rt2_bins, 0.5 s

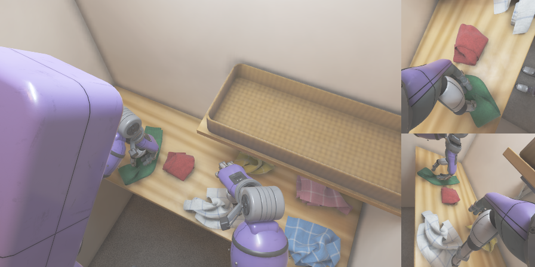R 380 -131 962, 0 0 -100, 65 76 0, 96, tips 15 -12 123, 21 106 124, 4 107 125, -13 107 122. L 382 187 849, -45 30 -84, -70 47 54, 24, tips 15 -27 124, 21 -66 125, 4 -66 125, -13 -67 121. Base. Camera 132 -212 1748, 42 26 -87, 44 -90 -5

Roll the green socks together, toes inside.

0 128 128 128 128 128 128 0 128 128 128 128 128 128 128 128 128 128 128 128 126 129 142 96 81 132 169 128 130 128 128 127 128 128 127 128 128 126 128 128 128 128
